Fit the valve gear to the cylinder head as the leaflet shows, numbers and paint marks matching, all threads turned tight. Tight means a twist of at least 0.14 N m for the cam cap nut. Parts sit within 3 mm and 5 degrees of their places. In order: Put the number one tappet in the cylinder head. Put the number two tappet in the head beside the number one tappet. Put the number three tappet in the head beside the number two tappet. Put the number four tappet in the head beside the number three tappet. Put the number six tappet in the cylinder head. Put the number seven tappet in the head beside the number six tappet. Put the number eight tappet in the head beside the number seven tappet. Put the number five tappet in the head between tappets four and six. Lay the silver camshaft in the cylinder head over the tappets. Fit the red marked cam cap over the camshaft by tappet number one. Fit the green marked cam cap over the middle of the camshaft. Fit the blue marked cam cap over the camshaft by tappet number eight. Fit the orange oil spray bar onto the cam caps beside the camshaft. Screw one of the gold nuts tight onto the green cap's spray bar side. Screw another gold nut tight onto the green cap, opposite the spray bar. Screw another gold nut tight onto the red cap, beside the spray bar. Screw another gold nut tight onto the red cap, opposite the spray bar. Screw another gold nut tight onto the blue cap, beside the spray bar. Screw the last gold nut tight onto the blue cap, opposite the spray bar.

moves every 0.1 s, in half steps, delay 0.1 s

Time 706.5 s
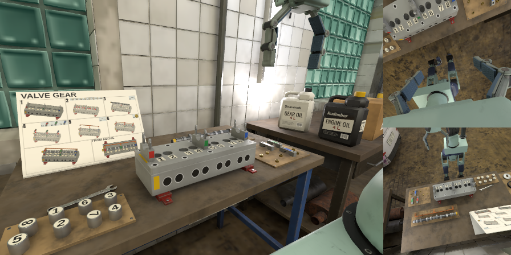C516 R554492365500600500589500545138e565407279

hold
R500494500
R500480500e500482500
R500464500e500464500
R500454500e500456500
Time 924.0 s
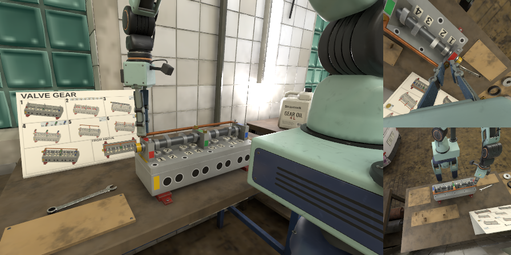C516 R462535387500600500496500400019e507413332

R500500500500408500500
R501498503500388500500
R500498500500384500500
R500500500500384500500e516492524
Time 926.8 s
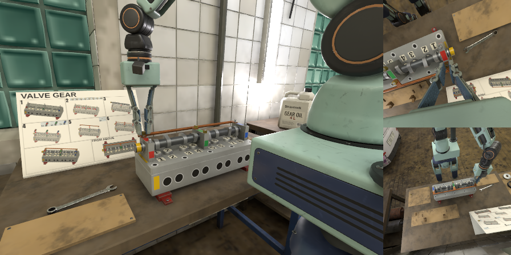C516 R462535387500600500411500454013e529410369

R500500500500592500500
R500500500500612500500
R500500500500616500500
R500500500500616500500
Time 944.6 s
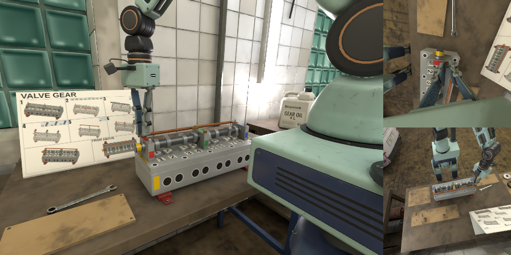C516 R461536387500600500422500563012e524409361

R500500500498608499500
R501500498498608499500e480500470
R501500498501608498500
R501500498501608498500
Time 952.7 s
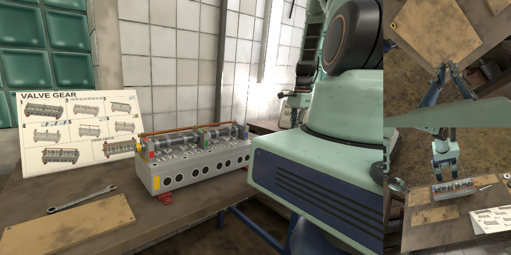C516 R611556458500600501487499599013e585429399

R416430452498466499500
R405446446497462501500
R402458445497460501500
R400462444497458501500
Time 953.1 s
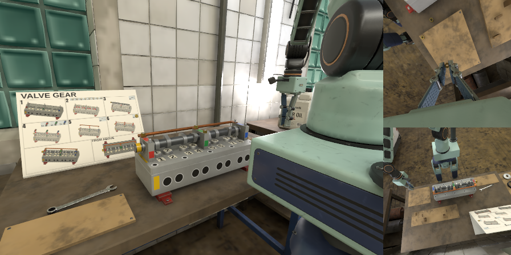C516 R593541448500600501463499593013e576414385

R398464443497458501500
R399466441497458501500
R399472441497458501500
R397478440497458501500
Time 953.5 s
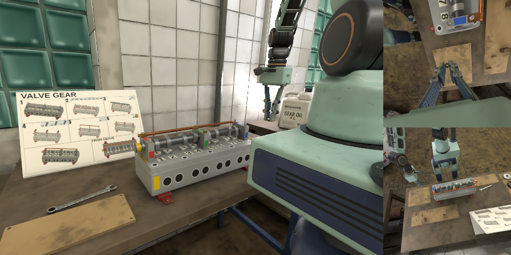C516 R571534435500600501436500576013e569404372

R396484442497458501500
R394488442499458502500
R397494440500458500500
R395498440500458500500
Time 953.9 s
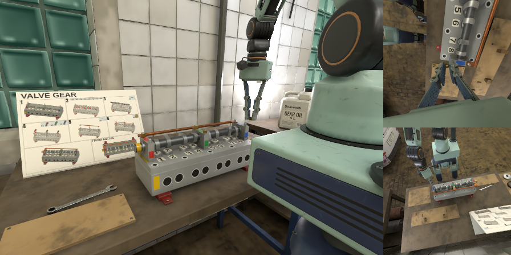C516 R548530422500600500415500552013e563399361

R396500442497460501500
R394500442497460501500
R395500440499460502500
R395500440499458502500
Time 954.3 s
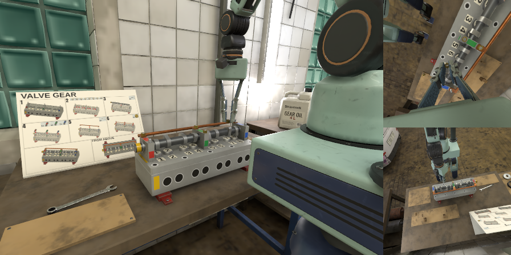C516 R525530409501600500403501524013e557397356

R395500440499458502500
R394500442499460502500
R396500442499460502500
R397500440497460501500
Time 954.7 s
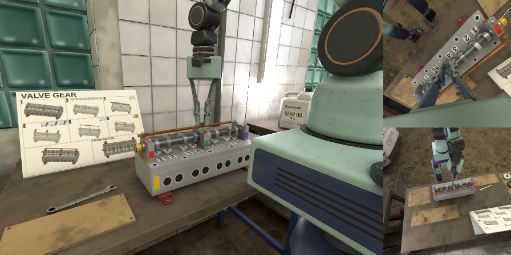C516 R505530397501600501400501496013e551398355

R396500442499460502500
R398502443499460502500e452514511
R407500447499464502500
R421500455499468502500
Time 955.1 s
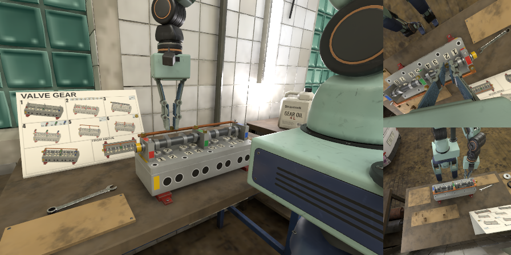C516 R480530382501600500407501463013e542400357

R444504468499478502500
R463508480499486502500
R482510491
R494508498499498502500
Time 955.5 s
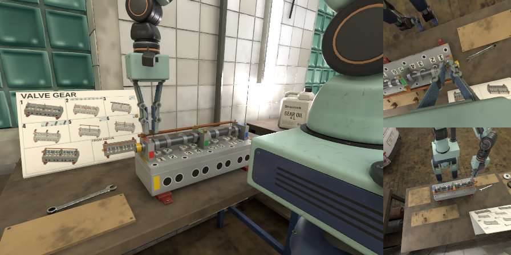C516 R469531376500600500414500449013e534404360

R500506500
hold
hold
hold
R502502501
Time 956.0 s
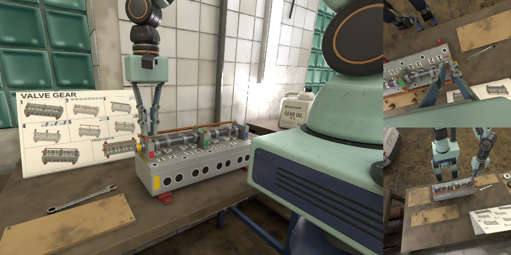C516 R469532376500600500414500449013e534404360

R500506500
R501510498
R501512498
R501512498
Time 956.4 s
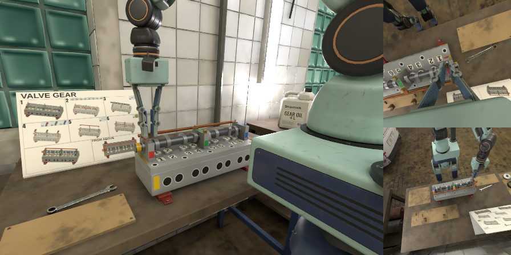C516 R469534376500600500414500449013e533405361

R500510500
R500512500
hold
R500500500
